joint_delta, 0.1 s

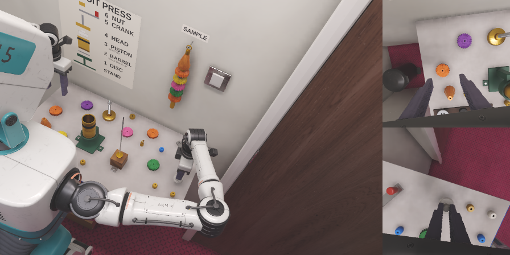R joints 110 77 -119 107 -89 80 111, 406 -416 60, 0 0 -100, -99 -14 0, 14. L joints 116 36 -116 96 111 -79 53, 481 184 148, 0 0 -100, 1 -100 0, 62. Torso joints 376. Base. Camera -226 -420 1091, 65 3 -76, 33 -91 24

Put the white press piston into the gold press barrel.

R536488540511532566482493 B500500500
